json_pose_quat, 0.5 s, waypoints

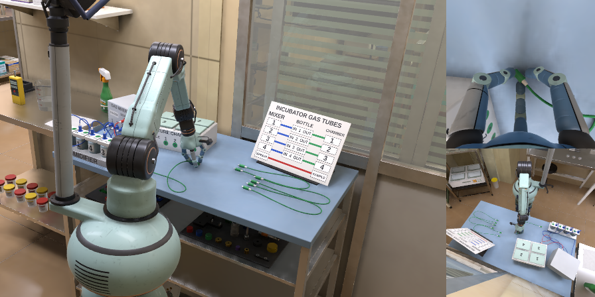R 562 79 18, 22 -13 -97, -83 49 -26, 20, tips 0 -19 147, 15 9 146, -16 9 147. Base. Camera -1013 -704 897, 84 35 -42, 41 -91 5
{"arm": {"position": [0.562, 0.079, 0.018], "rotation": [0.065, -0.490, 0.862, -0.113], "gripper": 0.020, "thumb": [0.000, -0.019, 0.147], "index": [0.015, 0.009, 0.146], "middle": [-0.016, 0.009, 0.147]}, "base": [0.000, 0.000, 0.000]}

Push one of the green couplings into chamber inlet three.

{"arm": {"position": [0.561, 0.078, 0.015], "rotation": [0.063, -0.492, 0.861, -0.111], "gripper": 0.012, "thumb": [0.000, -0.018, 0.147], "index": [0.010, 0.006, 0.147], "middle": [-0.009, 0.005, 0.147]}, "base": [0.000, -0.001, 0.000]}
